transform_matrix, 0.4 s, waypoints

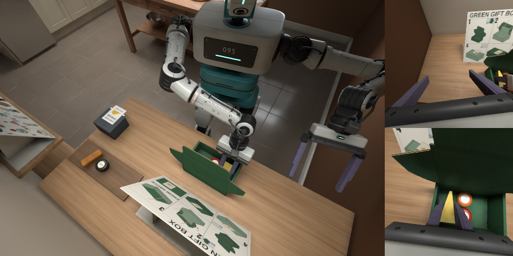R 495 118 66, 36 -8 -93, -20 -98 0, 33. L 484 385 245, 64 0 -76, 0 -100 0, 128. Base. Camera 791 117 850, -49 -22 -84, -36 93 -3
right matrix: 0.910 -0.204 0.362 0.495 -0.188 -0.979 -0.080 0.118 0.370 0.005 -0.929 0.066; gripper: 0.033
left matrix: 0.765 -0.004 0.644 0.484 -0.003 -1.000 -0.003 0.385 0.644 0.000 -0.765 0.245; gripper: 0.128
base: 0.000 0.000 0.000

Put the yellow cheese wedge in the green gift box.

right matrix: 0.910 -0.202 0.361 0.495 -0.187 -0.979 -0.077 0.118 0.370 0.002 -0.929 0.028; gripper: 0.026
left matrix: 0.763 -0.002 0.646 0.485 -0.003 -1.000 0.000 0.384 0.646 -0.002 -0.763 0.246
